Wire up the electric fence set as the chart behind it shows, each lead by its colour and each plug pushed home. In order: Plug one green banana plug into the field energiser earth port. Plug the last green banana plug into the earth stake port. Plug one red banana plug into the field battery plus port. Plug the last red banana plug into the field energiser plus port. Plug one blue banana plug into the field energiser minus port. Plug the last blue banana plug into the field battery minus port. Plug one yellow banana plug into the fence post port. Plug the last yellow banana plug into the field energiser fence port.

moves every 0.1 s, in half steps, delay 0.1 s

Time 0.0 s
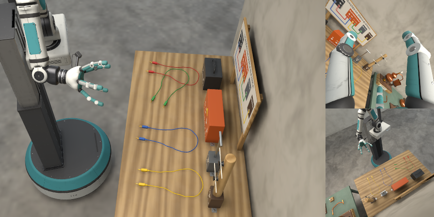C552 R453769491599507491491503400158t500410647i585472647m553573647r447573647l415472647e376685558

hold
Ri502499499l498499499
Ri510497495l490497495
Ri519494489l481494489
Ri518494489l482494489
Ri516495489l484495489
Ri512496491l488496491
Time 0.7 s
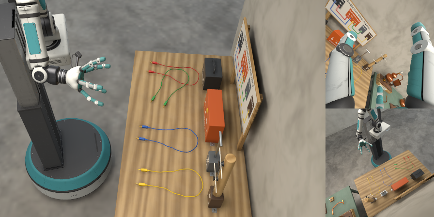C552 R453769491599507491491502400158t500410647i603466637m553573647r447573647l397466637e376685558

hold
hold
R501498502
R501496502503502501500t500504500m498497500r502497500
R503492503508504503500t500507500m496494500r504494500
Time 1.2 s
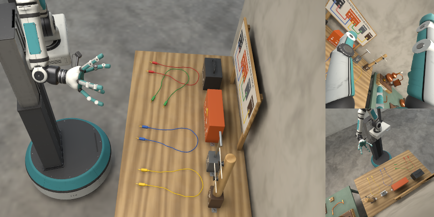C552 R453769491599507491491503400158t500410647i613463629m553573647r447573647l387463629e376685558

R510492504515506505500t500510500m494492500r506492500
R518494508521510509500t500510500m494492500r506492500
R524502512528512510500t500509500m494492500r506492500
R530508514532510508500t500507500m494492500r506492500
R532516515532510510500t500505500m494491500r506491500
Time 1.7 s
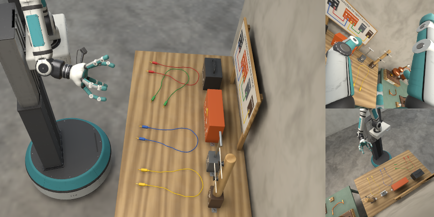C552 R457769493598516485482521404134t500425647i613463629m544561647r456561647l387463629e375683566

R532520515532510510500t500505500m494491500r506491500
R531524517534512510500t500506500m494491500r506491500
R531526517534512510500t500507500m493491500r507491500
R532528519534512510500t500508500m493491500r507491500
R532528519532512510500t500508500m493491500r507491500
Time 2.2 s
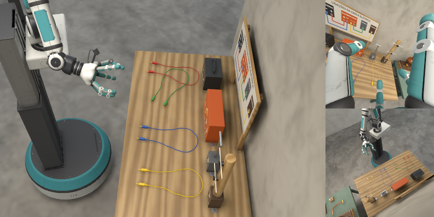C552 R466776497594530483470547417106t500434647i613463629m534547647r466547647l387463629e376682570

R530530520532514510500t500508500m493491500r507491500
R531532522532516510500t500508500m493491500r507491500
R529534523532516510500t500508500m493490500r507490500
R529534523531516511500t500509500m493490500r507490500
R527536523531516511500t500510500m493490500r507490500
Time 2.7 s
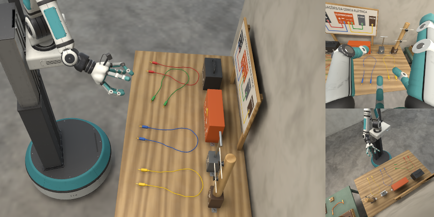C552 R474785503588545482454566441074t500447647i613463629m524534647r476534647l387463629e378682571

R528536525531518511500t500511500m493491500r507491500
R526536526529520512500t500511499m496495499r504495499
R525536524529520512500t500511499m497496499r503496499
R523538525529520512500t500511500
R522540528527522513500t500502499m499498499r502498499
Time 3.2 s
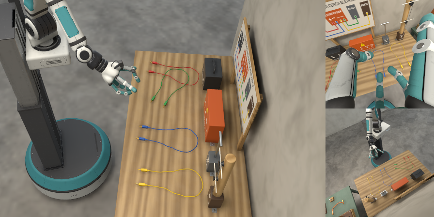C552 R481796510578559481438573471047t500464646i613463629m517524646r483524646l387463629e382683569

R522540528525524513500t500510496i498501502m493490496r507490496l502501502
R522540528525524513500t500502500i500500499m500500501r500500501l500500499
R521542530522524512500i500500499m501502501r498502501l500500499
R519542531521526513500t500500502i501500499l499500499
R518542532521528513500t500505498i500500501m498497498r502497498l500500501
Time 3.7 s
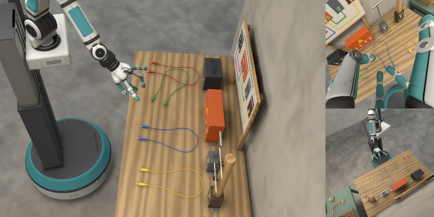C552 R487808518566573480426567503039t500470646i612464629m515521646r485521646l388464629e390685567

R518542532519528514500t500514493i498501502m492489494r508489494l502501502
R516542532516528513500t500499500i500500501m501500500r500501500l500500501
R516544532516530513500t500502500i498501502m499499500r501499500l502501502
R514544533514530514500t500493505i502499498m505507504r495507504l498499498
R512544534512530512500
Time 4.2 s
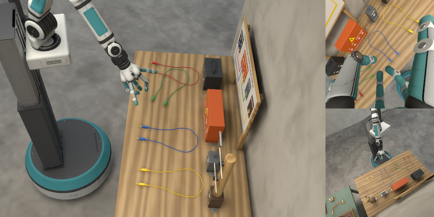C552 R491820526549584477424554535030t500476644i611464631m513518645r487518645l389464631e401688567

R510546535510532513500
R510546535507534512500t500499500
R508544536505534511500m501501500
R506544536505532511500
R506544536503534512500
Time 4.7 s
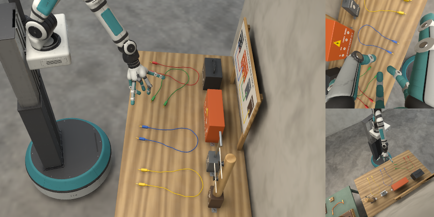C552 R494833536531591471433543561040t500472646i613463629m516523647r484523647l387463629e414694569

R504546535500534511500
R503546538498534510500
R502544536495534509500
R500544537492534508500
R498546538492534506500
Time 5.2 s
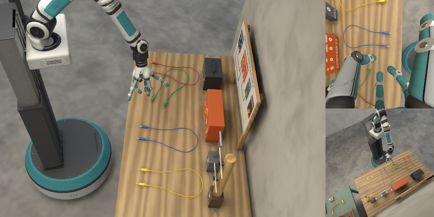C552 R495846546511592462452538579040t500472646i613463629m517523647r484523647l387463629e428703574

R498546538489534505500
R498544538489534505500
R496544536486532504500
R494544537486532502500
R491542536483532501500
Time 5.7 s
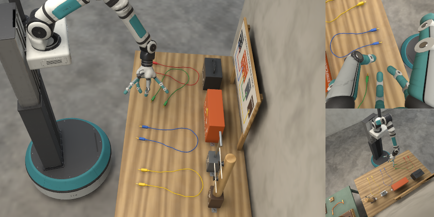C552 R494859556493587451477547585040t500472646i613463629m517523647r484523647l387463629e441717583

R493542535482530499500
R490542534481530497500
R490540532479530496500
R489538531478530494500
R491536530478528494500
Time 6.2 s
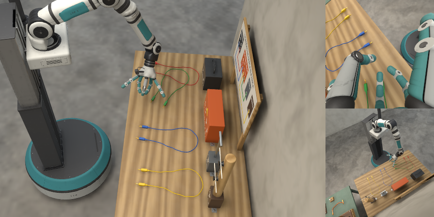C552 R491870565479577440503562578040t500472646i613463629m517523647r484523647l387463629e450733593

R489532526478528494500
R490530522479526491500
R493522514484522492500
R496514506489516494500
R498506501494510496500
